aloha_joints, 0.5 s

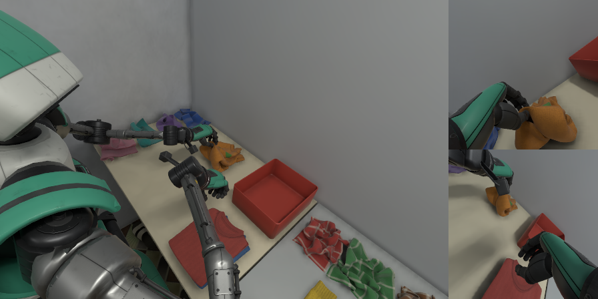R joints 80 73 -78 144 50 -74 65, 402 -161 147, 0 0 -100, 99 16 0, 15, tips 15 32 124, 21 62 125, 4 62 125, -12 63 122, -28 64 109. L joints 48 29 -55 109 -8 -70 62, 600 58 127, 51 0 -86, -86 1 -51, 0, tips 15 -43 123, 22 -58 126, 4 -57 126, -12 -51 121, -28 -53 109. Torso joints 229. Base. Camera 110 -499 707, 55 54 -63, 74 -67 8
[0.835, 0.513, -0.966, 1.905, -0.140, -1.219, 1.087, 0.00, 0.015, -0.043, 0.123, 0.022, -0.058, 0.126, 0.004, -0.057, 0.126, -0.012, -0.051, 0.121, -0.028, -0.053, 0.109, 1.401, 1.271, -1.354, 2.505, 0.873, -1.288, 1.137, 0.16, 0.015, 0.032, 0.124, 0.021, 0.062, 0.125, 0.004, 0.062, 0.125, -0.012, 0.063, 0.122, -0.028, 0.064, 0.109, 0.229, 0.000, 0.000, 0.000]

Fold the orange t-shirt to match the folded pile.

[0.728, 0.569, -1.015, 2.006, -0.267, -1.232, 1.172, 0.01, 0.018, -0.057, 0.117, 0.020, -0.044, 0.121, 0.004, -0.051, 0.123, -0.012, -0.051, 0.121, -0.028, -0.053, 0.109, 1.399, 1.271, -1.355, 2.504, 0.871, -1.287, 1.138, 0.16, 0.015, 0.032, 0.124, 0.021, 0.062, 0.125, 0.004, 0.062, 0.125, -0.012, 0.063, 0.122, -0.027, 0.064, 0.109, 0.230, 0.000, 0.000, 0.000]
